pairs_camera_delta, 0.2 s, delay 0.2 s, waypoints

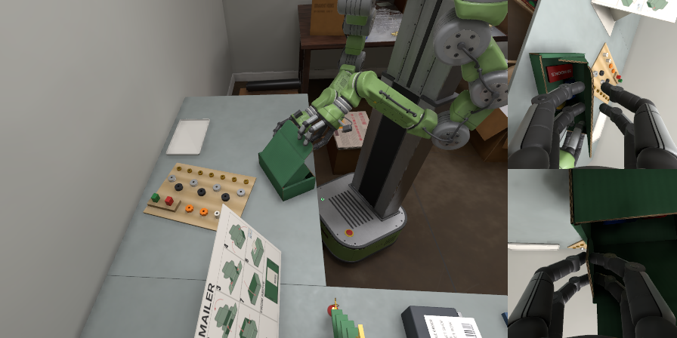R 97 -119 1102, -79 59 16, 33 64 -69, 0, tips 18 -12 144, 18 3 140, -18 7 143, -18 -7 142. L 183 -94 953, -65 69 30, -64 -30 -70, 23, tips 19 20 146, 18 -19 146, -18 -19 147, -18 19 146. Base. Camera 852, -8 -68 -73

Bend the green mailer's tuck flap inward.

R: position x=+3 y=-1 z=+1 rotation rx=+0.4 ry=+0.1 rz=-0.3 grip=+10 thumb thumb_x=+0 thumb_y=-7 thumb_z=+0 index index_x=+0 index_y=+10 index_z=+2 middle middle_x=+0 middle_y=+9 middle_z=+0 ring ring_x=+0 ring_y=-7 ring_z=+1 | L: position x=+0 y=-1 z=+0 grip=-12 thumb thumb_x=+0 thumb_y=-6 thumb_z=+0 index index_x=+0 index_y=+7 index_z=+0 middle middle_x=+0 middle_y=+7 middle_z=+0 ring ring_x=+0 ring_y=-7 ring_z=+0 | base forward=+0 left=+0 turn_left=+0.0
